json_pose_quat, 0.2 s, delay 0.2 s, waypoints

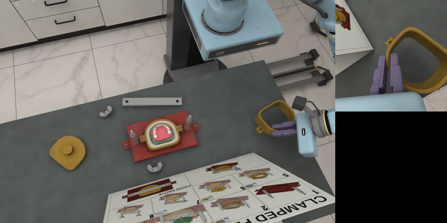R 558 -55 73, -28 -66 -69, -92 40 -1, 7. Camera 688 -409 708, -38 12 -92, 27 96 1
{"arm": {"position": [0.558, -0.055, 0.073], "rotation": [0.326, 0.504, -0.770, 0.218], "gripper": 0.007}}

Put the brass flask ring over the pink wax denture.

{"arm": {"position": [0.495, -0.099, 0.113], "rotation": [0.374, 0.284, -0.875, 0.123], "gripper": 0.000}}
